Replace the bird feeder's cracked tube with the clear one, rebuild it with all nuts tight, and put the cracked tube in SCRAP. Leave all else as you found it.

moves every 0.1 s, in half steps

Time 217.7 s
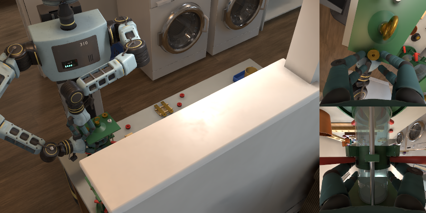C545 R431796498579527555443500582070t518458630i519544631m481540631r481461631e326741491 L419774487500600500589500454031t519523631i519476631m481479630r481521630e475715539

Ri503483499m503485498r503514499 L522498500500366500500t500495500i500505500m500503501r500497501
Ri503483499m503485498r503514499 L516498503500410502500
Ri503483499m503485498r503514499 Li500505500r500496500
Ri503483499m503485499r503514499 L504498503500488500500t500499499i500502499m500502499
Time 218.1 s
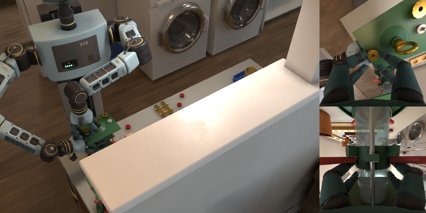C545 R431796498579527555443500582070t518458630i519544631m481539631r481461631e326741491 L422774487499600500599501513023t519520631i519480631m481481631r481519631e477714540

Ri503483499m503485499r503514499 L500500502500514500500t500495498i500508497m500507497r500493497
Ri503483499m503485499r503514499 L491500502500560500500t500490496i500515494m500515494r500485494
Ri503483499m503485498r503514499 L485498505498604500500t500487495i500519492m500518492r500482492
Ri503483499m503485498r503514499 L480498508498634500500i500519492m500514494r500486494
